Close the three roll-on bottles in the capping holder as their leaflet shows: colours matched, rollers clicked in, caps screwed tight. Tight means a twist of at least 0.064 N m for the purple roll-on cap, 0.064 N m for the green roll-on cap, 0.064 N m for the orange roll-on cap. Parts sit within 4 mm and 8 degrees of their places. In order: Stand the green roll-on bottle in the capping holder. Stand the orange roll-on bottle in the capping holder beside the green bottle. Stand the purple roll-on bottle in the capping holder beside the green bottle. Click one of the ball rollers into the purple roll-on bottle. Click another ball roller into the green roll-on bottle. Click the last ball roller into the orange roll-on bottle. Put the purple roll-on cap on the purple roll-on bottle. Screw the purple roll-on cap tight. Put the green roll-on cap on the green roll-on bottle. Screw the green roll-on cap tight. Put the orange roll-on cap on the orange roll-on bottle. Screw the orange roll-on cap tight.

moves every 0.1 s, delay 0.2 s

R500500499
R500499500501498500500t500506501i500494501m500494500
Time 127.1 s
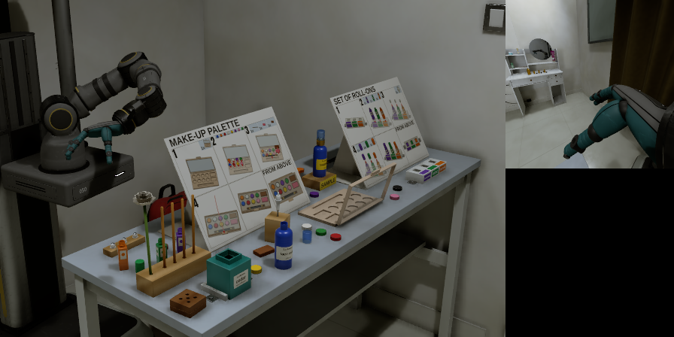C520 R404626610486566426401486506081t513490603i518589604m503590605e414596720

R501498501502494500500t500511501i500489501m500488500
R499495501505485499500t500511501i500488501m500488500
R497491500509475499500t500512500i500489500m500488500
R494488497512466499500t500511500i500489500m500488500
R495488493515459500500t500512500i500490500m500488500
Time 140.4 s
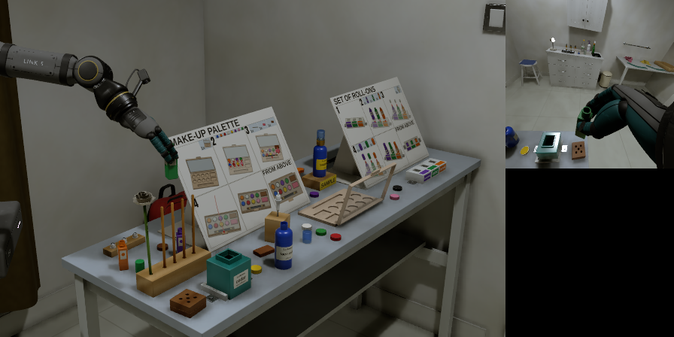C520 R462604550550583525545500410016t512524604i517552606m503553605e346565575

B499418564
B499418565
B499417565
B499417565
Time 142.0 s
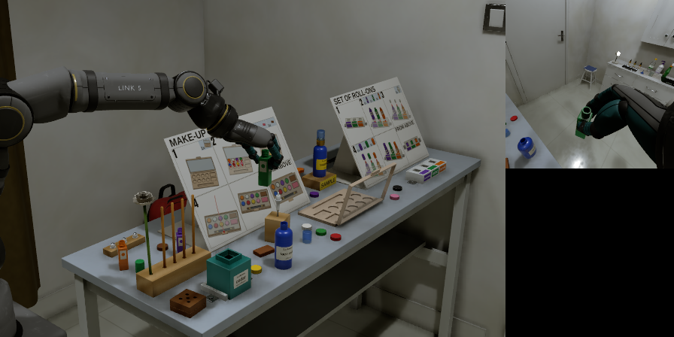C520 R509604543522583552592500461016t512524604i517552606m503553605e405565486

B499433553
B498435551
B498437549
B498440547
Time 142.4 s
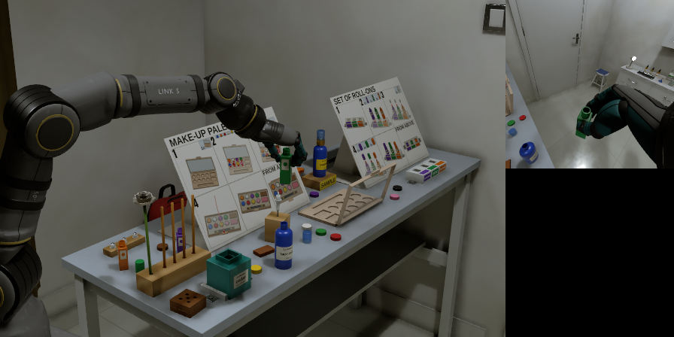C520 R519604546514583555597500476016t512524604i517552605m504553605e426565474

B499443545
B499445543
B498448540
B498451538
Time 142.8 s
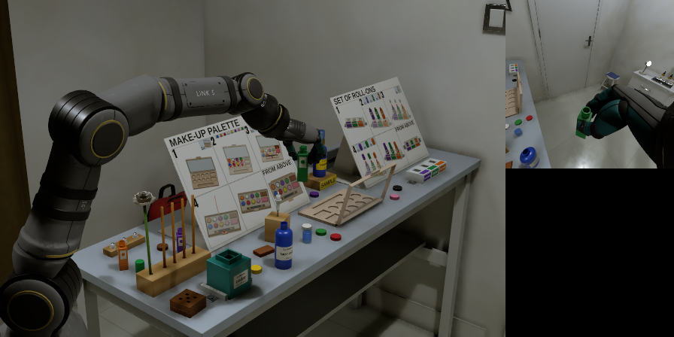C520 R527604550506583556599500489016t512524604i517552605m504553605e445565465

B498455536
B499458533
B498461530
B498464528
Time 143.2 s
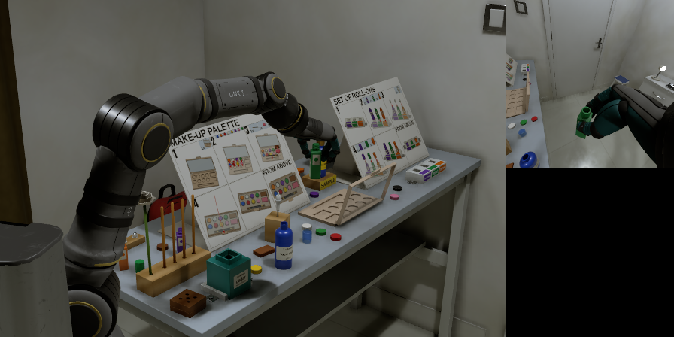C520 R534604553500583556600500499016t512524604i517552605m504553605e461565461

B498468526
B499472523
B499475519
B499479516
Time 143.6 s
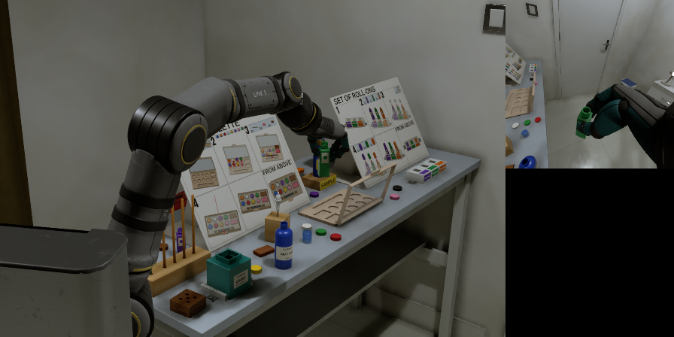C520 R538604557495583556600500508016t512524604i517552605m504553605e475565458

B499482514
B499486511
B499490508
B500494505
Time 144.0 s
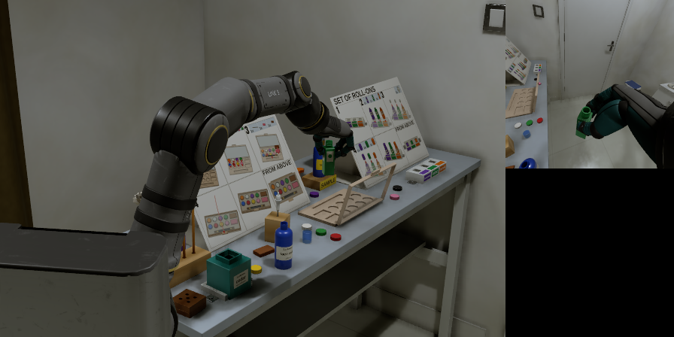C520 R541604559493583556599500512016t512524604i517552605m504553605e482565457

Rt503516495
hold
hold
hold
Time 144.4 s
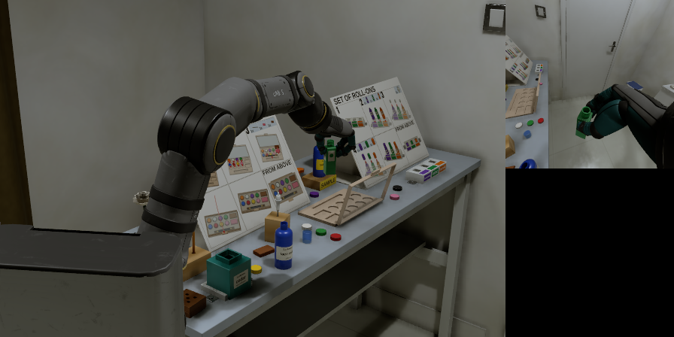C520 R541604559493583556599500513016t513524604i517552606m504553605e483565457

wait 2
B500498501
B501494503
B502490505
B504486507
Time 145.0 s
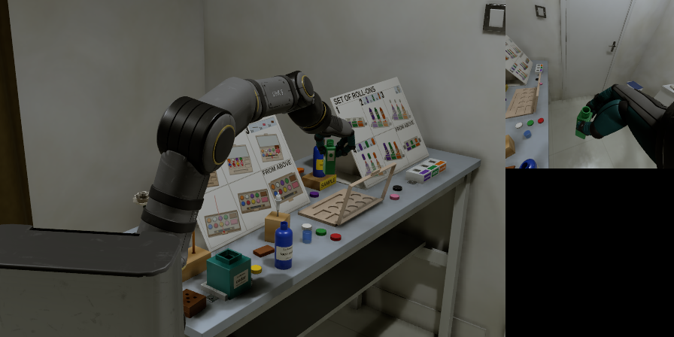C520 R541604559493583556599500513016t513524604i517552606m504553605e483565457

B505482509
B506477511
B506473513
B507469515
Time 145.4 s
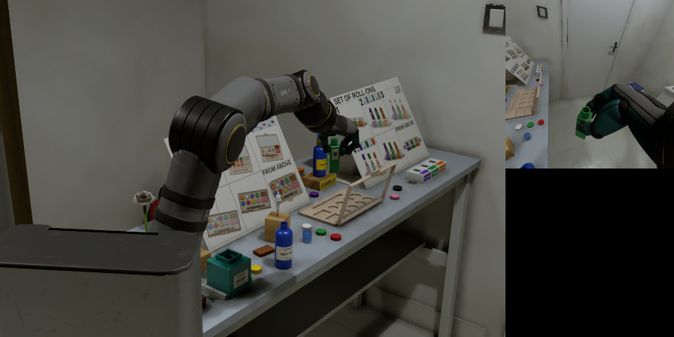C520 R544604561492583556599500515016t513524604i517552606m504553605e488565459

B508465516
B510462518
B511458520
B512454523
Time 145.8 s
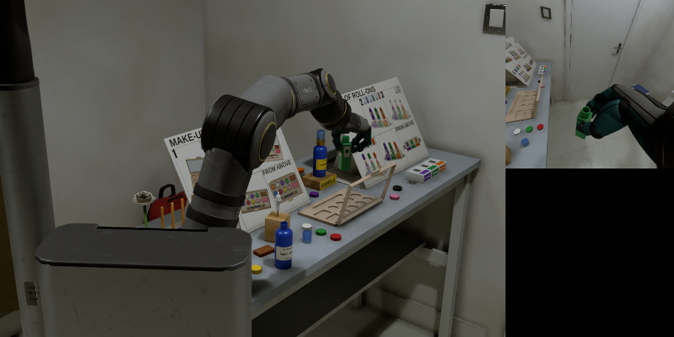C520 R551604566489583555598500519016t513524604i517552606m504553605e499565461

B512451524
Rt501516495 B513448526
B514444527
B515441529
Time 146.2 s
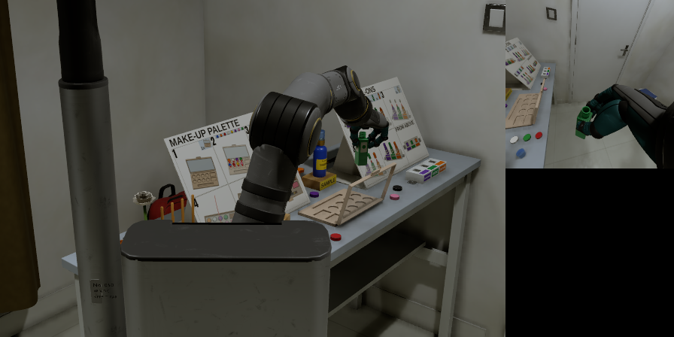C520 R561604574486583555597500525016t513524604i517552606m504553605e516565466

B516438530
B517436531
B517434532
B518432533
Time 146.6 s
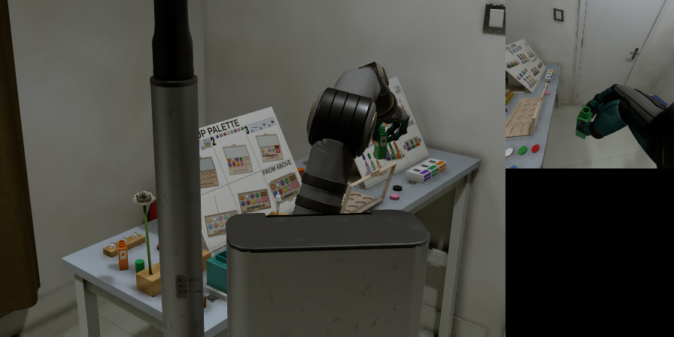C520 R574604587481583553594500533016t513524604i517552606m504553605e542565476

B518429534
B519427535
B520426536
B521425537
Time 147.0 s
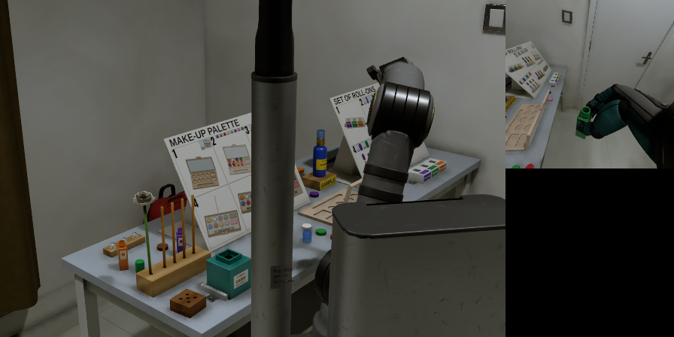C520 R588604601476583551591500542016t513524604i517552606m504553605e566565489

B520423538
B520422538
B521422538
B521421538
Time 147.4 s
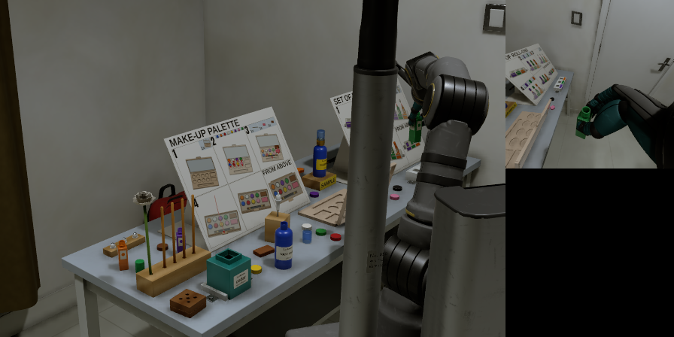C520 R599604616472583549587500550016t513524604i517552606m504553605e585565500

B521421539
B521421539
B522421539
B521421538
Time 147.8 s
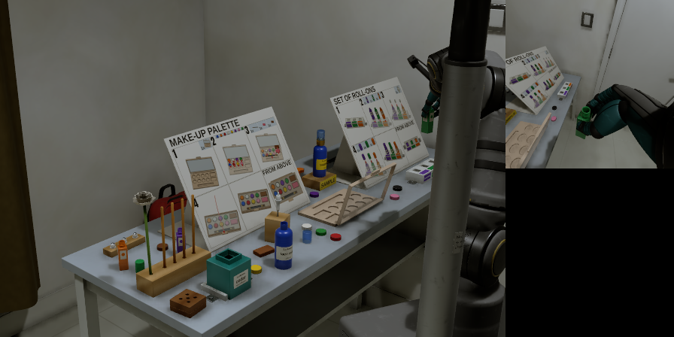C520 R611604636467583545581500559016t513524604i517552606m504553605e609565519

B521422538
B520424537
B520425537
B520426536
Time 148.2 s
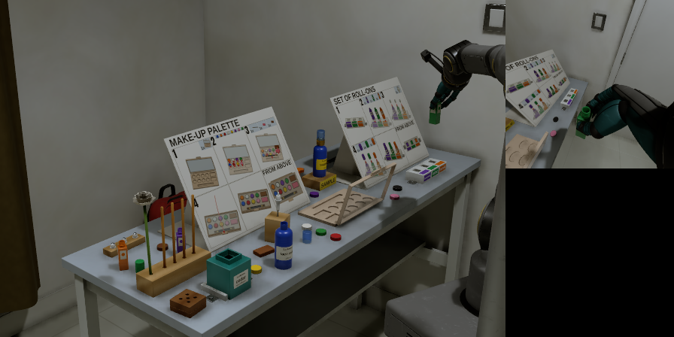C520 R621604659461583541573500568016t513524604i517552606m504553605e636565545

B519427536
B519429535
B518431534
B517433532
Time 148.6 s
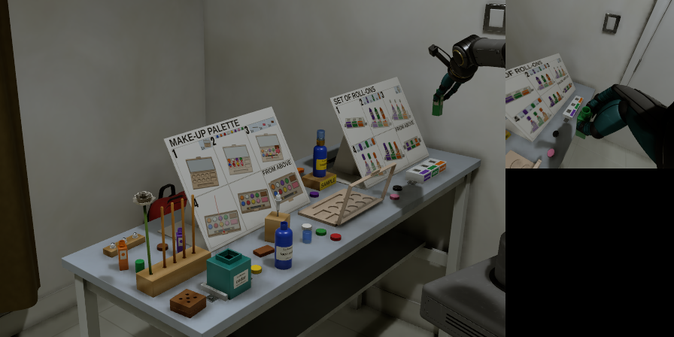C520 R627604679457583537565500576016t513524604i517552606m504553605e654565567

B516435531
B516438530
B516441529
B515444527
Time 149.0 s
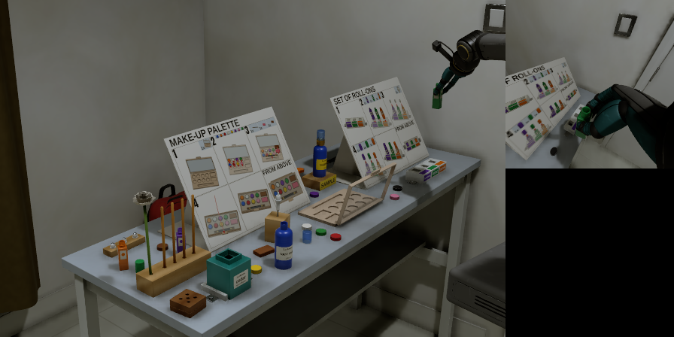C520 R631604695455583533559500581016t513524604i517552606m504553605e665565583

B514447526
B512450524
B511453523
B511457521
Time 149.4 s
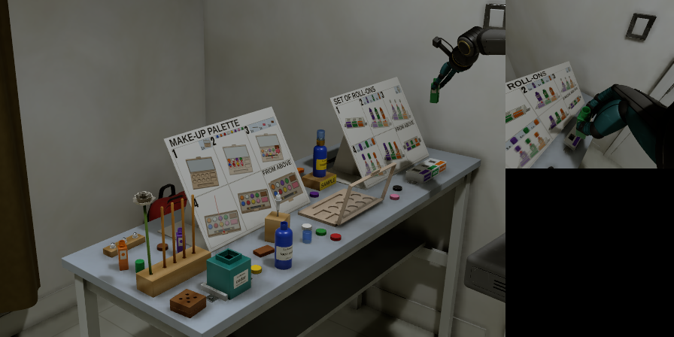C520 R634604713452583529552500585016t513524604i517552606m504553605e678565606

B510461519
B509465517
B507469515
B507472514
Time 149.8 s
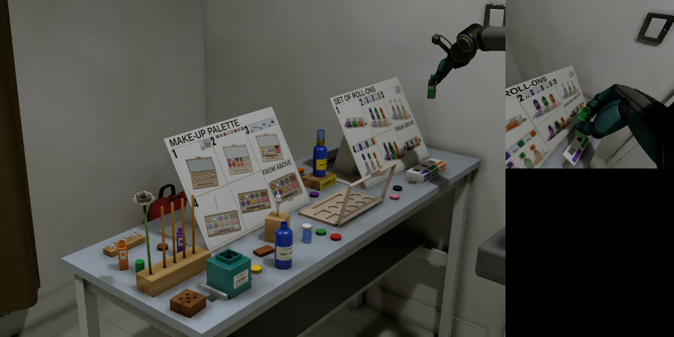C520 R634604725450583526547500588016t513524604i517552606m504553605e685565620

B506476512
B505481509
B503485507
B502489505
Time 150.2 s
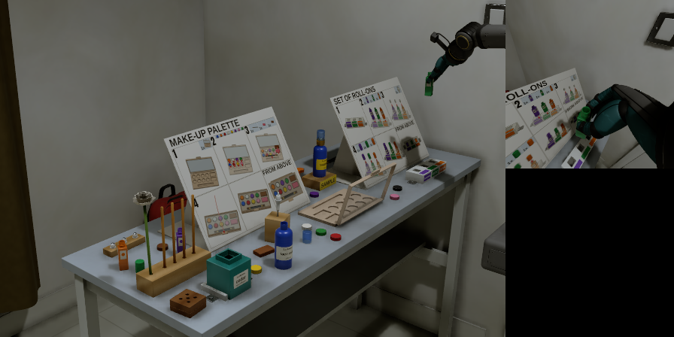C520 R635604733449583524544500590016t513524604i517552606m504553605e688565629

B501493503
hold
hold
hold
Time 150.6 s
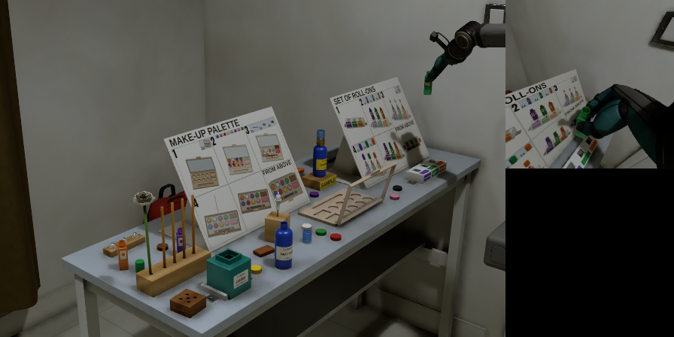C520 R635604735449583524543500590016t513524604i517552606m504553605e689565631

hold
R503502495500501500500
R507504489500503500500
R512513483500509500500t500516495m500495498
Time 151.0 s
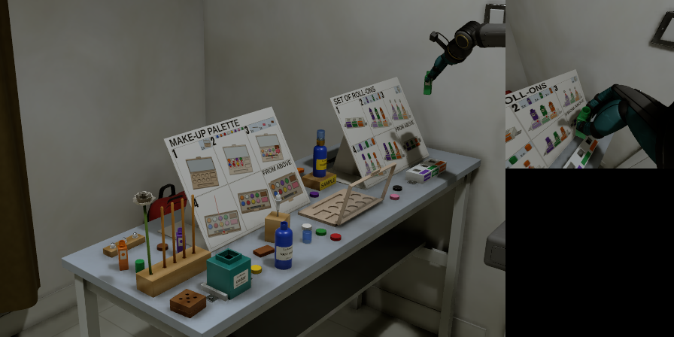C520 R635604735449583524543500590016t513524604i517552606m504553605e689565632

R515523480500514499500
R518536480501518499500
R520545481501520498500
R521555485501519499500
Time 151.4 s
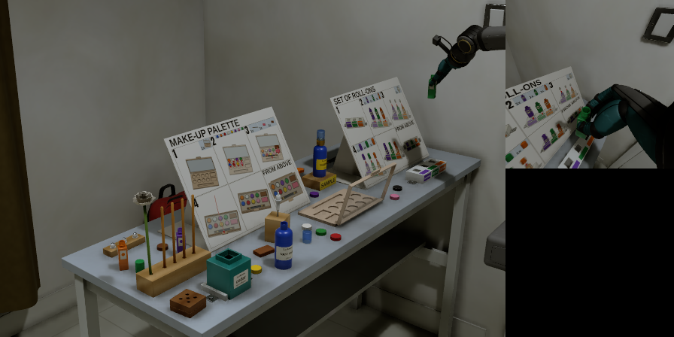C520 R638608730452583529551500586016t512524604i517552605m504553605e687563624

R520563490501517499500
R514570501501512499500
R507573513502506498500
R498573525501500498500e503523560
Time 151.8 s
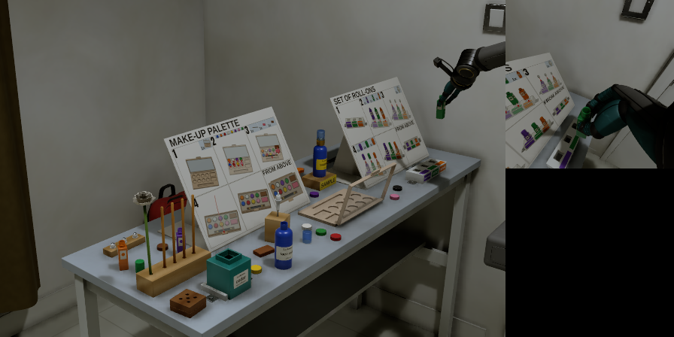C520 R644623726459583538566498575016t511524604i517552605m504554605e686563623

R490570533501495499500e502531565
R486564537501494499500t503516495
R484555537501494500500
R486542531
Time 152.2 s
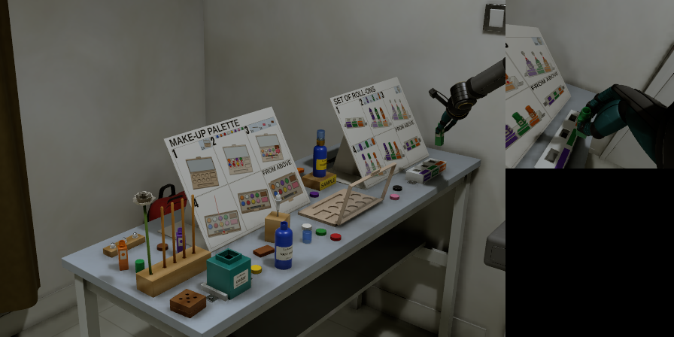C520 R645646732462583540568496573016t511524604i517552605m504554605e687568639

R489529523501498500500
R494515514
hold
R499501503
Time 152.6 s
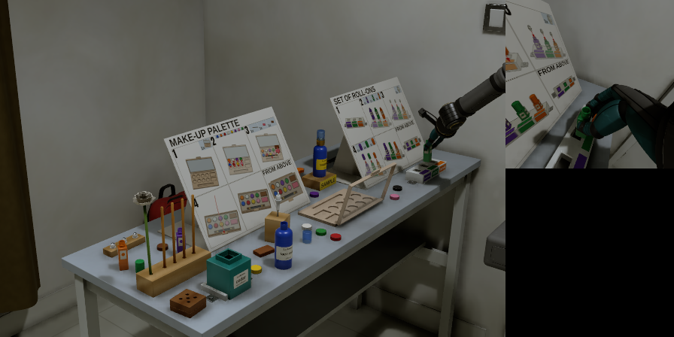C520 R641662742460583539564496576016t512524604i517552605m504554605e685579654

hold
hold
hold
hold
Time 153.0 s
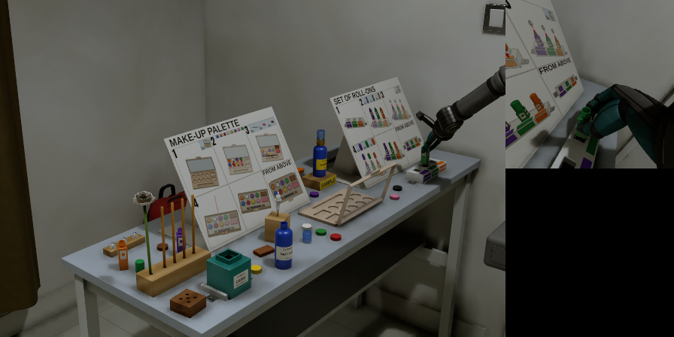C520 R640663744460583539564495576016t512524604i517552605m504554605e684581656

hold
hold
hold
hold
R500499500
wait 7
R501500500499501501500
R502502500499502503500
R502505500498504504500
R502508500498504505500
R502513500498504504500
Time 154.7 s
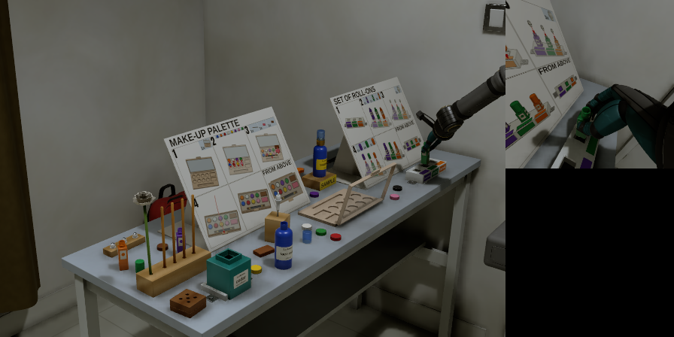C520 R640663744460583539565496576016t512524604i517552605m504554605e685581656

R501517501
R501519501
R500517500
R500512500
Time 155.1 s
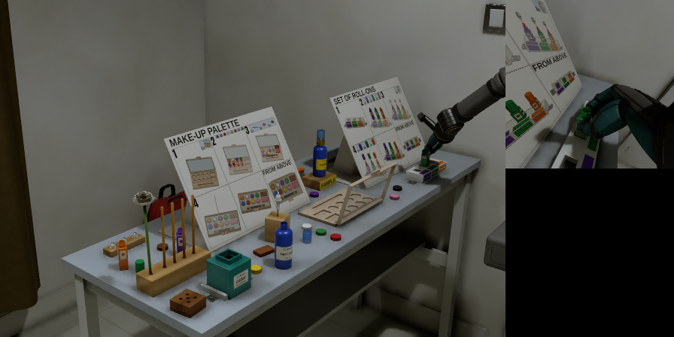C520 R641667744457582539568501573016t512524604i517552605m504554605e685582657

hold
R500502500
hold
hold
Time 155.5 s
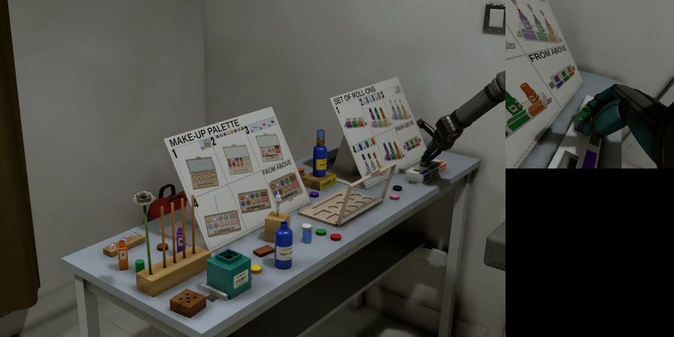C520 R641671744457582539568501573016t512524604i517552605m504554605e684585659

Rt501509498i500494498m500497499
Rt499500500i500499500m500499500
Rt500499500i500501500m500501500
Rt500499500i500502500m500502500
Rt500499500i500502500m500503500
Rt500498500i500503500m500503500
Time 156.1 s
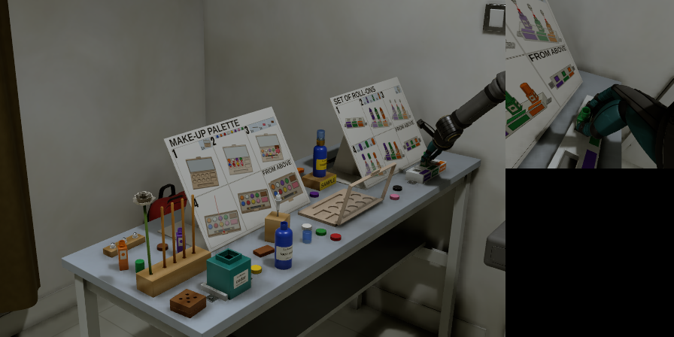C520 R641671744457582539568501573019t512522605i518554606m504555605e684585659

Rt500494500i500508500m500506500
Rt501495500i500507500
hold
Ri500501500
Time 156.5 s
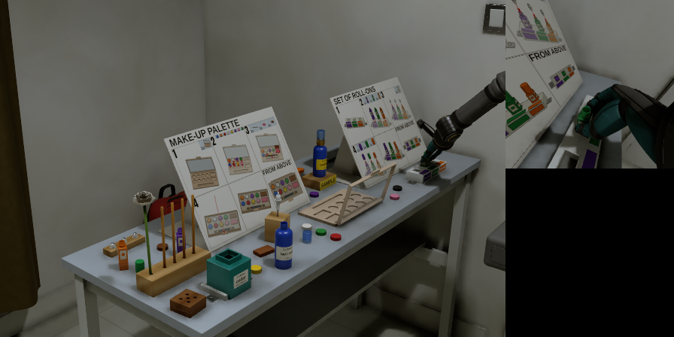C520 R641671744457582539568501573028t512519605i518559606m504559605e684585659

hold
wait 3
R502493499t500499500i500501500m500502501
R503484497
R503470496500502500500m500501500
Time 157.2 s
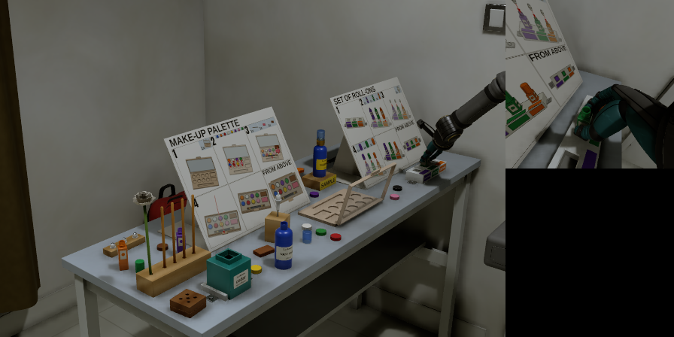C520 R641671744457582539568501573032t513517605i518562606m504562605e684585659

R499458495500505500500
R487448494499509499500
R473442490499513499500e489487485
R455446482499517499500e479495491
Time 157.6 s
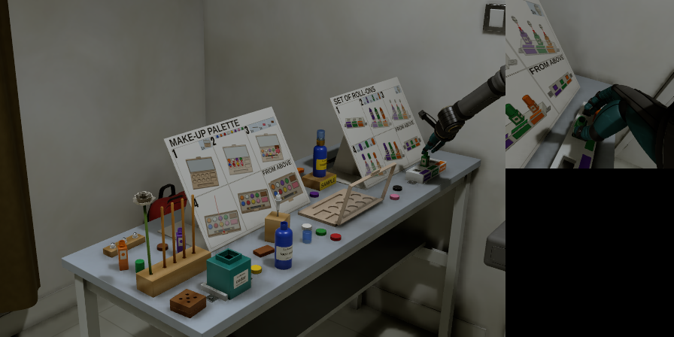C520 R641660742459581541571501570034t513516605i518563606m503563605e684579654

R444452474499520499500e470503497
R440458469499519499500e464507499
R444462469499516499500e464509499
R457469475500511500500e472508498
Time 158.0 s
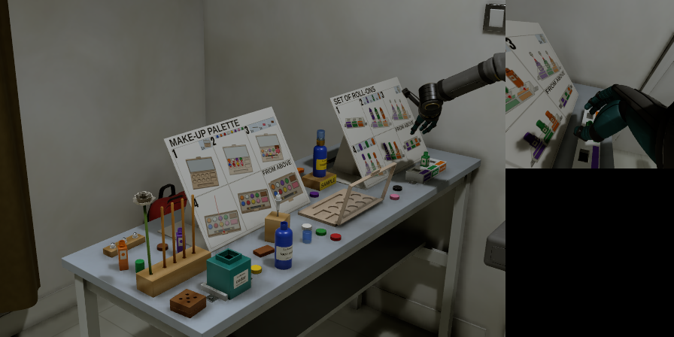C520 R628645737467582547582500557034t513516605i518563606m503563605e680578651

R470478482500507500500e480506498
R484487490
hold
hold
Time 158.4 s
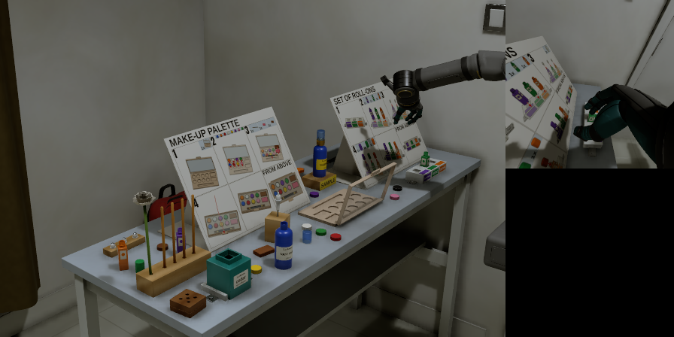C520 R615635729474582550589500546034t513516605i518563606m503563605e669580651

hold
hold
B500501500
B501505500
B502510499
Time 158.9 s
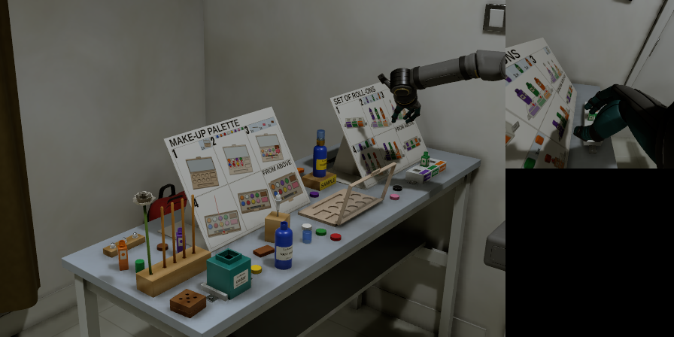C520 R614635729474582550589500546034t513516605i518563606m503563605e669580650

B502516498
B503521497
B504527497
B505533496
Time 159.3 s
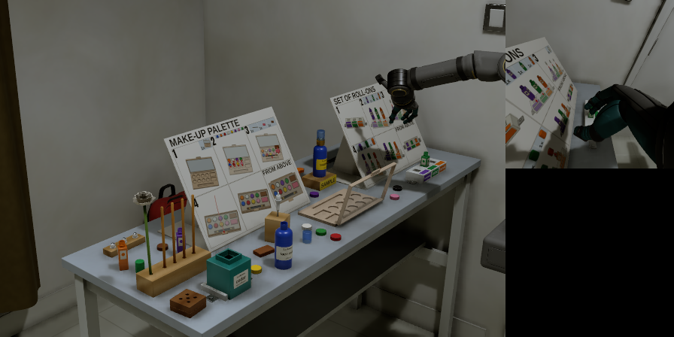C520 R611635725474582550589500545034t513516605i518563606m503563605e665580647

B505538496
B506543495
B507547495
B508552494
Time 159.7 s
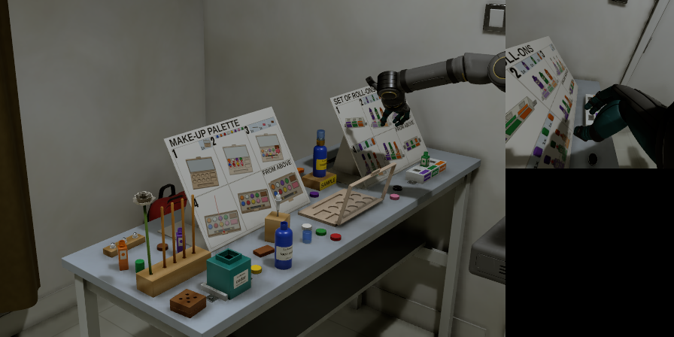C520 R601635716475582551590500544034t513516605i518563606m503563605e654580637

B509556493
B509561493
B509564493
B510567492
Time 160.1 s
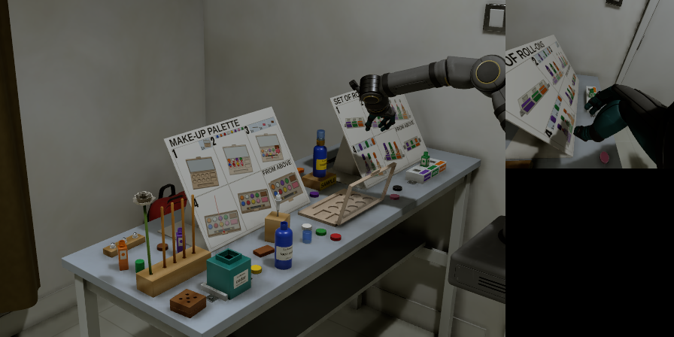C520 R589635705476582551590500543034t513516605i518563606m503563605e643580627

B511570492
B511573492
B511575492
B511576491
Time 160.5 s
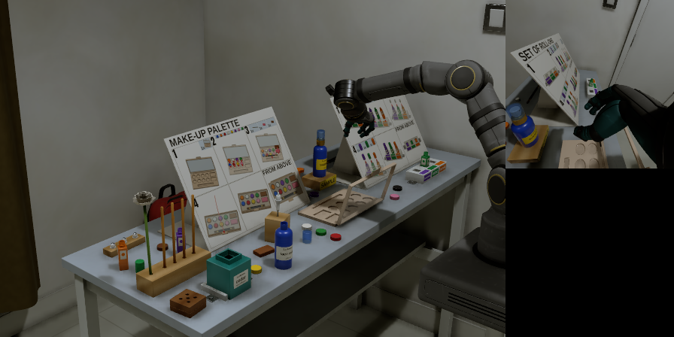C520 R568635686477582552591500541034t513516605i518563606m503563605e618580605

B512578491
B512579491
B512580491
B512579491
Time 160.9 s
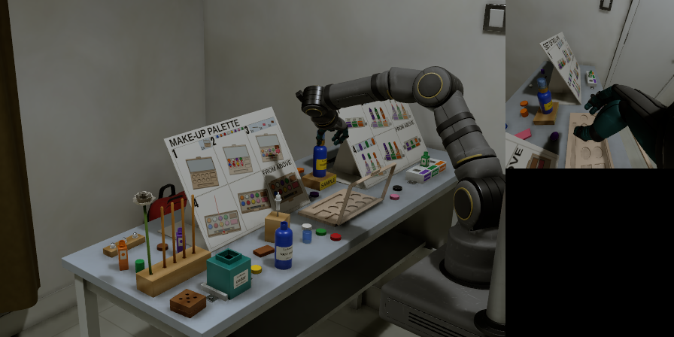C520 R546635668478582552592500538034t513516605i518563606m503563605e594580586

B512579491
B512578491
B512578491
B511576491
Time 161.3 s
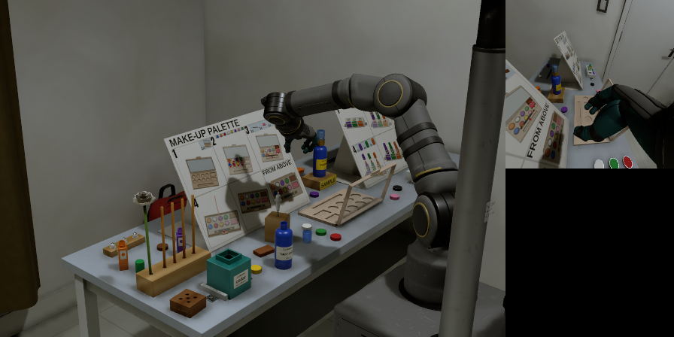C520 R524635650479582553593500536034t513516605i518563606m503563605e570580567

B511574491
B511572492
B511569492
B510566492
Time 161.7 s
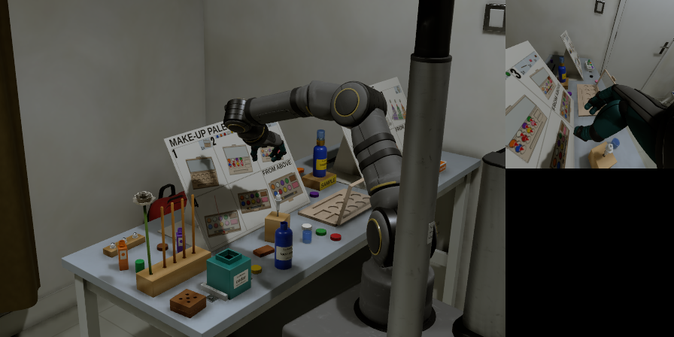C520 R503635634481582553594500534034t513516605i518563606m503563605e547580549

B509562493
B508559493
B508554494
B508550494
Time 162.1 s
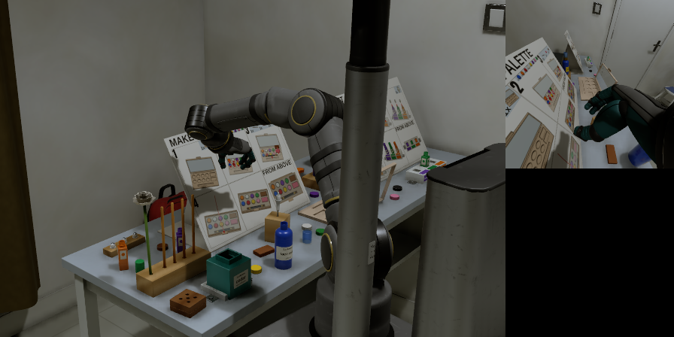C520 R487635622482582554595500532034t513516605i518563606m503563605e531580538

B507546495
B506541495
B505536496
B504530497
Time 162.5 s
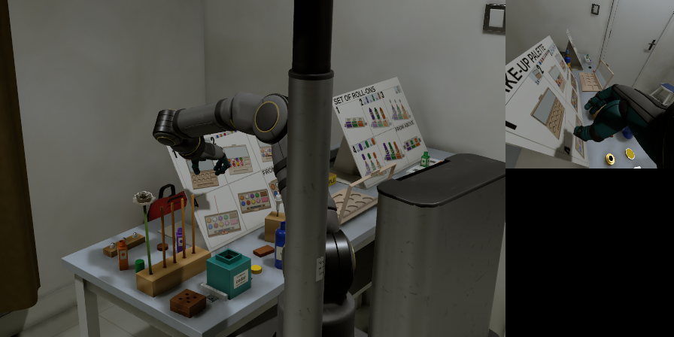C520 R471635610483582554595500530034t513516605i518563606m503563605e512580525

B503525497
B503519498
B502514498
B501508499
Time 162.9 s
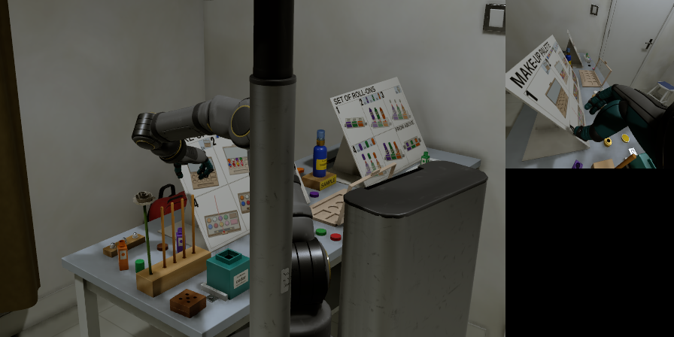C520 R464635606483582554596500529034t513516605i518563606m503563605e505580520

hold
hold
hold
hold
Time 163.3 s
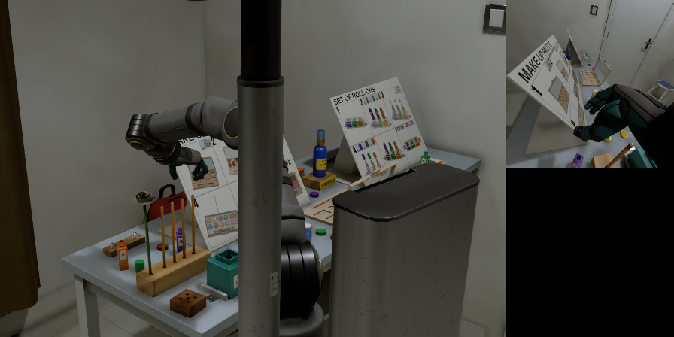C520 R462635604483582554596500529034t513516605i518563606m503563605e502580518

R494501498499501500500
R487504496498502500500
R472510491495506499500
R459516485492509498500
